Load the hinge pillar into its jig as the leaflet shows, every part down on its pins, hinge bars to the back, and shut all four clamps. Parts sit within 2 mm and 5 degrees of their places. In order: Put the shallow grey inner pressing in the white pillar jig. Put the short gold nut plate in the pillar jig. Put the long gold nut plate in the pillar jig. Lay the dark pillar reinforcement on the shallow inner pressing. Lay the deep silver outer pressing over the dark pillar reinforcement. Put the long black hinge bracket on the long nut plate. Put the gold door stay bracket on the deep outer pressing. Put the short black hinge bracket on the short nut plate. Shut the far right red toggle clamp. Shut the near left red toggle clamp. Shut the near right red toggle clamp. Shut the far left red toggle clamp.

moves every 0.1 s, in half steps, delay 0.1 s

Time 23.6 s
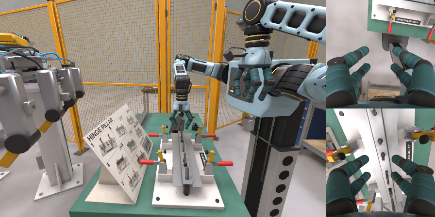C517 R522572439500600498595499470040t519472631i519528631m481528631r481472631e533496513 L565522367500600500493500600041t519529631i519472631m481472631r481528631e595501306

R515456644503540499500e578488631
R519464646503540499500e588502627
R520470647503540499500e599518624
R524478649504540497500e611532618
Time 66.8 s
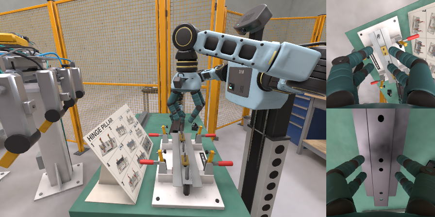C517 R527609530500600500598500482056t518464631i519536631m481537631r481464631e580527578 L516537364500600500409500542026t519522631i519479631m481479631r481521631e585504337

R503528499
R502516501
hold
hold
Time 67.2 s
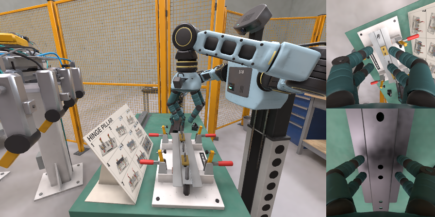C517 R527613530500600499598499482056t518464631i519536631m481537631r481464631e580528577 L516537364500600500409500542026t519522631i519479631m481479631r481521631e585504337

Rt500506500i500494500m500494500r500506500
Rt500512500i500488500m500488500r500512500
Rt500512500i500488500m500488500r500512500
Rt500501500i500496500m500495500r500504500
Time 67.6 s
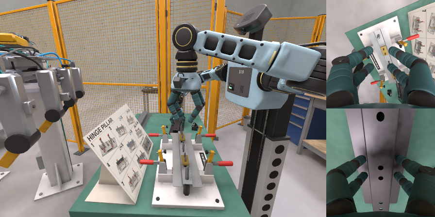C517 R527613530500600500598500482042t518471632i519530631m481530631r481470631e580528577 L516537364500600500409500542026t519522631i519479631m481479631r481521631e585504337

Rt500509497i500486496m500486496r500514496
Rt500523491i500466486m500467486r500533486
Rt500534483i500453472m500453473r500547472
Rt500533484i500453472
Rt500532485m500454473
hold
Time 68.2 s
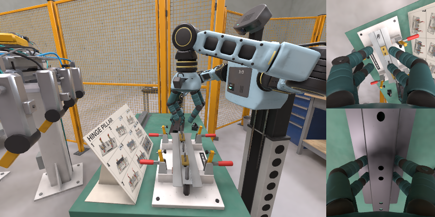C517 R527613530501600499598499482037t518474630i519527631m481527631r481474630e580528577 L516537364500600500409500542026t519522631i519479631m481479631r481521631e585504337

R503496499
R504480497
R503460495
R501426485
R501398471
R501374449502498501500
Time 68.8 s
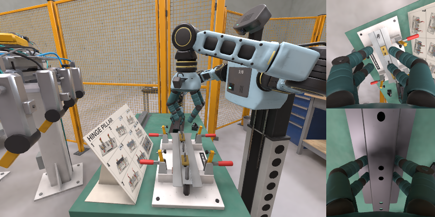C517 R527607529500600499598500482037t518474630i519527631m481527631r481474630e581526578 L516537365500600500409500542026t519522631i519479631m481479631r481521631e585504337

R499366430
R498370410500496500500e448500478
R497382395e428506466
R498396383500496500500
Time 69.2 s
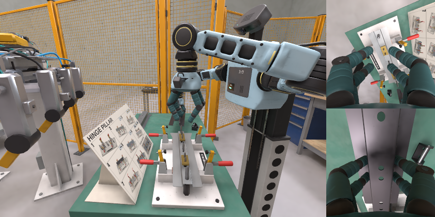C517 R526585516500600500599500483036t518474630i519527631m481527631r481474630e575525576 L516537364500600500409500542026t519522631i519479631m481479631r481521631e585504337

R498406374500496500500
R497416367500496500500
R497426362500496500500
R498436356500496500500
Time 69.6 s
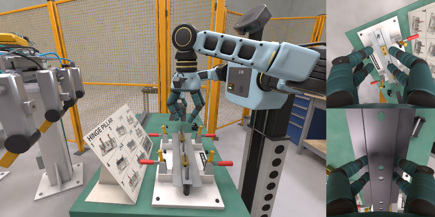C517 R525573499500600500599500485036t518474630i519527631m481527631r481474630e558528564 L516537364500600500409500542026t519522631i519479631m481479631r481521631e585504337

R498444353500494500500e398486382
R498452352e410476376
R499460350497494501500e421454376
R498468349e435456371
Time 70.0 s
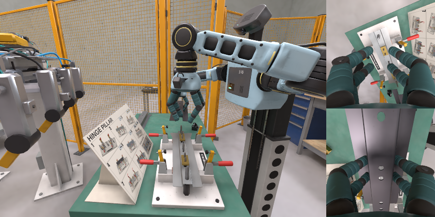C517 R524565475500600501599500488036t518474630i519527631m481527631r481474630e543525544 L516537364500600500409500542026t519522631i519479631m481479631r481521631e585504337

R498476349497496501500
R498484349499496502500
R498492349499496502500
R498504349497494501500
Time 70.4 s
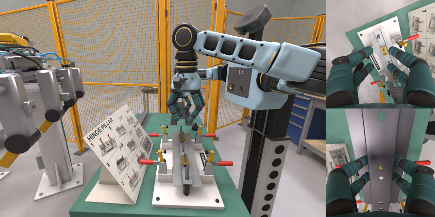C517 R524562451501600501599499490036t518474630i519527631m481527631r481474630e536520522 L516537364500600500409500542026t519522631i519479631m481479631r481521631e585504337

R497516351
R496534357496496503500
R497554367496496503500
R499572386
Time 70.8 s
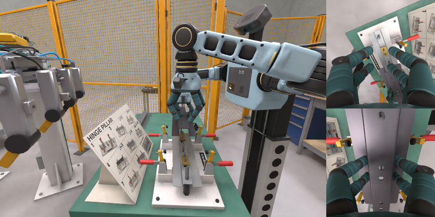C517 R523567424501600501600499493036t518474630i519527631m481527631r481474630e537520499 L516537364500600500409500542026t519522631i519479631m481479631r481521631e585504337

R498584410
R498578441496498503500
R500562469
R501538489
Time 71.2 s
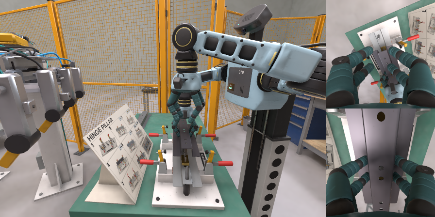C517 R523580412501600501600499494036t518474630i519527631m481527631r481474630e542525486 L516537364500600501409500542026t519522631i519479631m481479631r481521631e585504337

R500516500
Rt500531486m500454472r500545474
hold
hold
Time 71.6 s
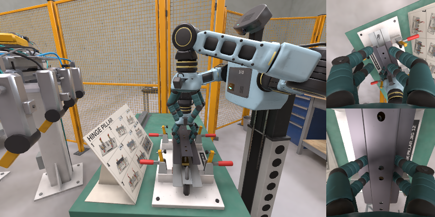C517 R522583411500600500600500494037t518474630i519527631m481527631r481474630e542526486 L516537364500600501409500542026t519522631i519479631m481479631r481521631e585504337

hold
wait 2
R504494506
hold
hold
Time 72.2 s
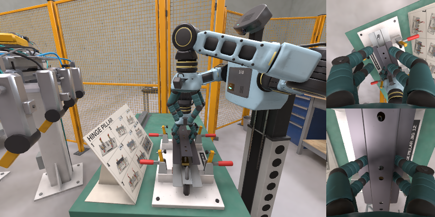C517 R522583412500600500600500494037t518474630i519527631m481527631r481474630e542526486 L516537364500600501409500542026t519522631i519479631m481479631r481521631e585504337

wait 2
R503494504
R502496505
R500500504
R500502504499500497500
R498502504
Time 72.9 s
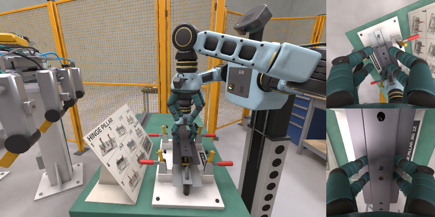C517 R522584412501600500600499494037t518474630i519527631m481527631r481474630e542527487 L516537364500600501409500542026t519522631i519479631m481479631r481521631e585504337

R501504503
R501506503
R503508504
R503506504
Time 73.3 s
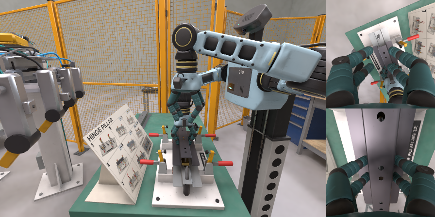C517 R522586412502600499600498494037t518474630i519527631m481527631r481474630e542527486 L516537364500600501409500542026t519522631i519479631m481479631r481521631e585504337

R503506504
R503506504
R503508504
R504508502
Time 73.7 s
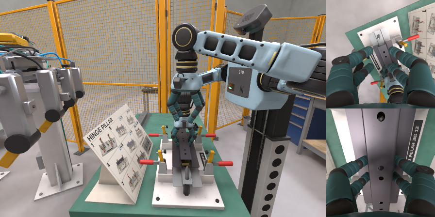C517 R522588412502600499600498494037t518474630i519527631m481527631r481474630e542528486 L516537364500600501409500542026t519522631i519479631m481479631r481521631e585504337

R504508502
R504508502
R503508504
R503506504
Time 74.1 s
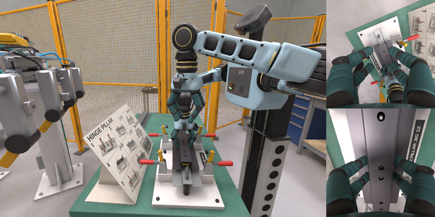C517 R522590412502600499600498494037t518474630i519527631m481527631r481474630e543529486 L516537364500600501409500542026t519522631i519479631m481479631r481521631e585504337

R503506504
R503506504
R503508504
R503508504
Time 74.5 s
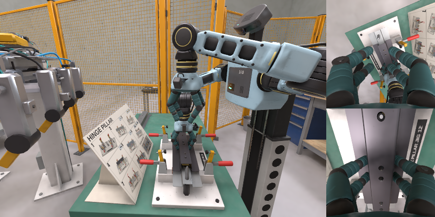C517 R522593412502600499600498494037t518474630i519527631m481527631r481474630e543530486 L516537364500600501409500542026t519522631i519479631m481479631r481521631e585504337

R503508504
R503508504
R503508504t501530487i500453471
R503506504
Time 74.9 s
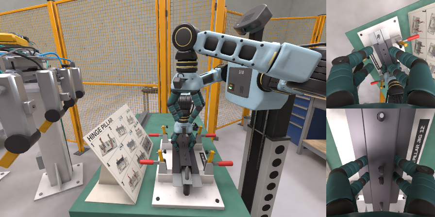C517 R522595412502600499600498494037t518474630i519527631m481527631r481474630e544531486 L516537364500600501409500542026t519522631i519479631m481479631r481521631e585504337

hold
hold
hold
R501494503
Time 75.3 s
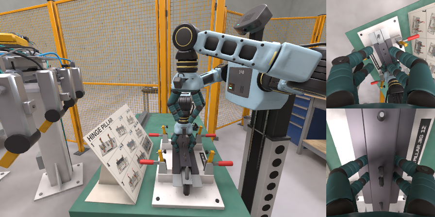C517 R522595412501600499600498494037t519474630i519527631m481527630r481474630e544531486 L516537364500600501409500542026t519522631i519479631m481479631r481521631e585504337

hold
hold
hold
R503494504
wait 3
Rt500529488i500454473m500455474r500543476
R503498504t500515496i500475491m500476491r500523492
Rt500499500i500501500m500501500r500499500
Rt500498500i500502500m500502500r500498500
Rt500496500i500504500m500504500r500496500
Rt500494500i500506500m500506500r500494500
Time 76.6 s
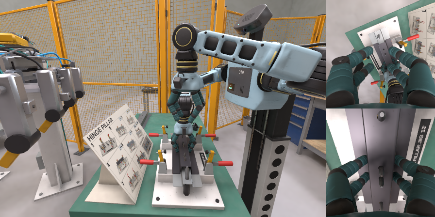C517 R522595412501600499600499494043t519471630i519530631m481530631r481471631e544531486 L516537364500600501409500542026t519522631i519479631m481479631r481521631e585504337

Rt500493500r500494500
Rt500496500i500503500m500503500
hold
R503490504
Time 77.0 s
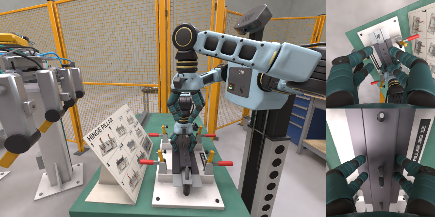C517 R522595412502600499600498494053t519466630i519534631m481534631r481466631e544531485 L516537364500600501409500542026t519522631i519479631m481479631r481521631e585504337

R504476509t500499500i500501500m500502500r500499500
R506454528t500494501i500506501m500506501r500494501
R509434554
R513422585i500505500m500505500r500495500
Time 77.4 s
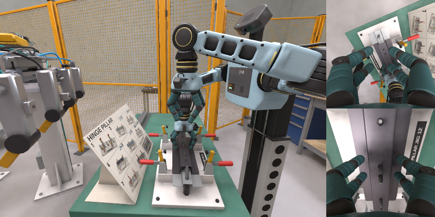C517 R522588416501600499600499494062t519460631i519539632m481539631r481461631e541529490 L516537364500600501409500542026t519522631i519479631m481479631r481521631e585504337

R514422610
R515430631
R512440640503500499500
R507450647
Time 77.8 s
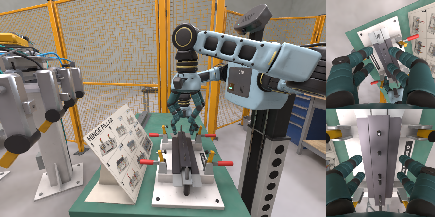C517 R524578433500600498600500494064t519460631i519540631m481541631r481460631e536526510 L516537364500600501409500542026t519522631i519479631m481479631r481521631e585504337

R502458651
R497468653
R490476654503502499500
R484484653
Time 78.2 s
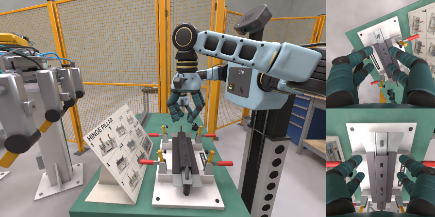C517 R523572457500600499600500494064t519460631i519540631m481541631r481459631e538523532 L516537364500600501409500542026t519522631i519479631m481479631r481521631e585504337

R477488654
R470494653
R464500652
R459506649
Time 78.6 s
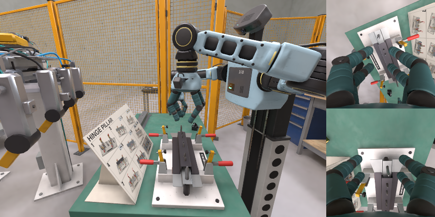C517 R518571480500600499600500493064t519460631i519540631m481541631r481459631e547522552 L516537364500600501409500542026t519522631i519479631m481479631r481521631e585504337

R453514647
R446522643502502501500
R442528639
R437538634504502502500
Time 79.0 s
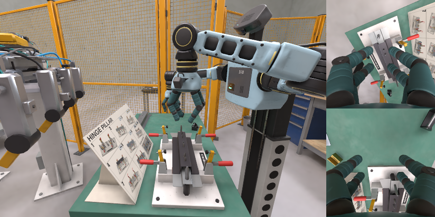C517 R510574503501600499600499493064t519460631i519540631m481541631r481459631e557522564 L516537364500600501409500542026t519522631i519479631m481479631r481521631e585504337

R435548629
R436560618
R441572600
R455574576
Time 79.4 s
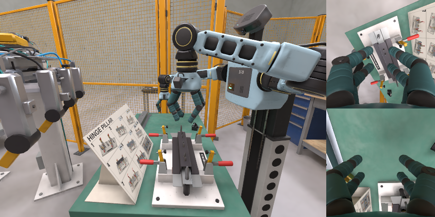C517 R498584523501600499600499492065t519460631i519541631m481541631r481459631e561523567 L516537364500600500409500542026t519522631i519479631m481479631r481521631e585504337

R471566548
R487548525
hold
hold
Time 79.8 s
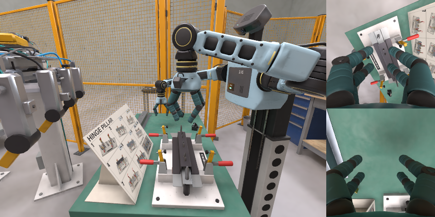C517 R496592528500600500600500492065t519460631i519541631m481541631r481459631e561526567 L516537364500600500409500542026t519522631i519479631m481479631r481521631e585504337

R502502501
hold
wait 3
R502498496
hold
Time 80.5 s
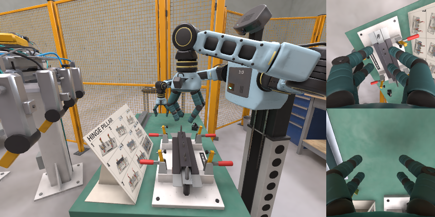C517 R496592528500600500600500492065t519460631i519541631m481541631r481459631e561526567 L516537364500600500409500542026t519522631i519479631m481479631r481521631e585504337

hold
R501500498
hold
hold
hold
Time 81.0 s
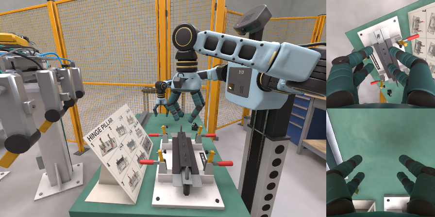C517 R495592527500600500600500492065t519460631i519541631m481541631r481459631e561526566 L516537364500600500409500542026t519522631i519479631m481479631r481521631e585504337

B501500500
B508499500
B519497500
B531494500
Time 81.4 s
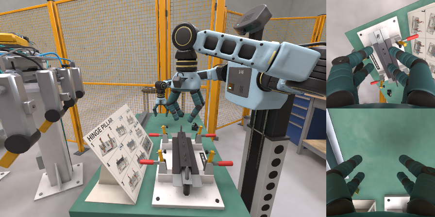C517 R491591527499600500600501492065t519460631i519541631m481541631r481459631e557526566 L513537364499600501409499542026t519522631i519479631m481479631r481521631e581504337

R493504501 B540493500
B545492500
L499500502 B545492500
B541493501
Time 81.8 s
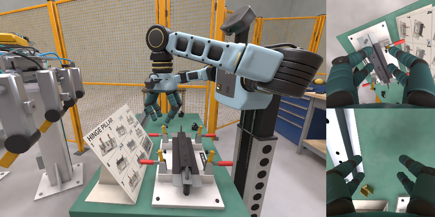C517 R473593529500600500600500492065t519460631i519541631m481541631r481459631e539526568 L494538366500600500409500542026t519522631i519479631m481479631r481521631e563504338

B532495501
B520496500
hold
hold
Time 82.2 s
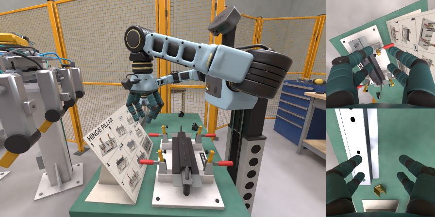C517 R464592529500600500600500492065t519460631i519541631m481541631r481459631e530526569 L485537366500600500409500542026t519522631i519479631m481479631r481521631e554504339

hold
hold
hold
hold
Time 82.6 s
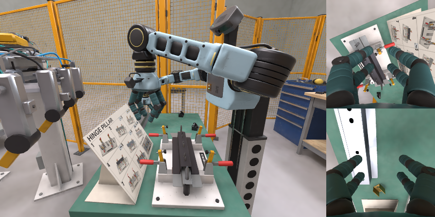C517 R465592529500600500600500492065t519460631i519541631m481541631r481459631e530526568 L486537366500600500409500542026t519522631i519479631m481479631r481521631e554504339

hold
hold
R498498513
R488500528
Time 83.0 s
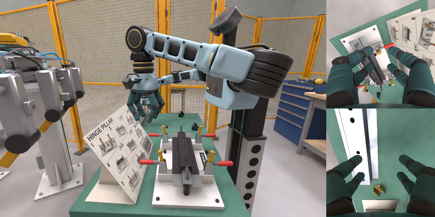C517 R465592530500600500600500492065t519460631i519541631m481541631r481459631e530526569 L486537366500600500409500542026t519522631i519479631m481479631r481521631e554504339

R475504550
R465508570
R456516588 L502500501
R452526599
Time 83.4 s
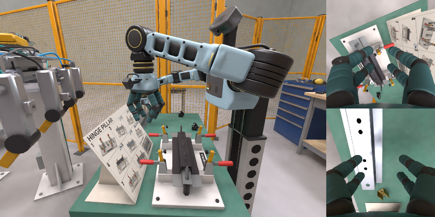C517 R458594541501600500600499492065t519460631i519541631m481541631r481459631e529526568 L485537366500600500409500542026t519522631i519479631m481479631r481521631e554504339

R454538596
R461546583
R474546556
R485540535
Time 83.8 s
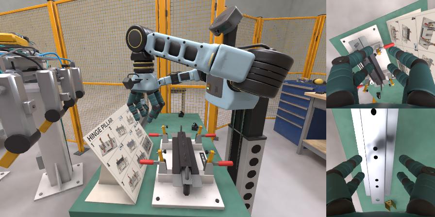C517 R452600553501600499600499492065t519460631i519541631m481541631r481459631e526529565 L485537366500600500409500542026t519522631i519479631m481479631r481521631e554504339

R494526517
R499514506
hold
hold
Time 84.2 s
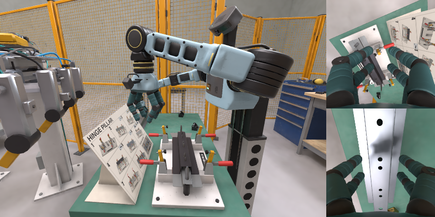C517 R451603555500600500600500492065t519460631i519541631m481541631r481459631e525530563 L486537366500600500409500542026t519522631i519479631m481479631r481521631e554504339

hold
R503510499
R502520501
R500532500
R500536500
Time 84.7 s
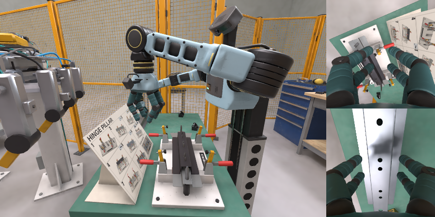C517 R451605555500600500600500492065t519460631i519541631m481541631r481459631e525531563 L486537366500600500409500542026t519522631i519479631m481479631r481521631e554504339

R503536499
R503532499
R503524499
R503516499
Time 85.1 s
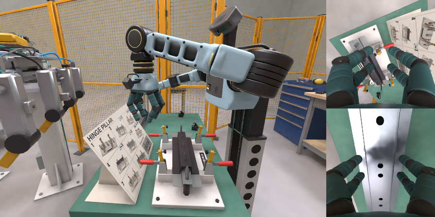C517 R451611555500600500600500492065t519460631i519541631m481541631r481459631e524533561 L485537366500600500409500542026t519522631i519479631m481479631r481521631e554504339

R503510499
hold
hold
Rt500506500i500494500m500494500r500506500
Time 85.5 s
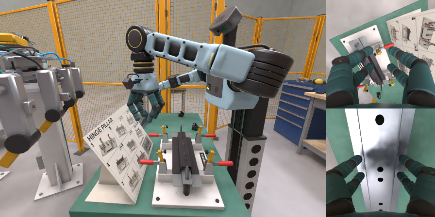C517 R451613555500600500600500492065t519460631i519541631m481541631r481459631e524534560 L485537366500600500409500542026t519522631i519479631m481479631r481521631e554504339

Rt500512500i500488500m500488500r500512500
Rt500512500i500488500m500488500r500512500
Rt500504500i500496500m500496500r500504500
Rt500509497i500486497m500486497r500514497
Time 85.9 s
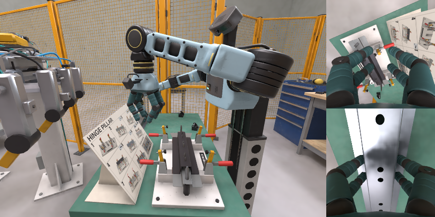C517 R451613555500600500600500492046t519470630i519531631m481531631r481469631e524534560 L485537366500600500409500542026t519522631i519479631m481479631r481521631e554504339

Rt500523492i500466488m500466488r500534488
Rt500534486i500451475m500451475r500549475
Ri500451474m500452475r500548475
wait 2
R503494499
R505480498
R507460495
R513430487
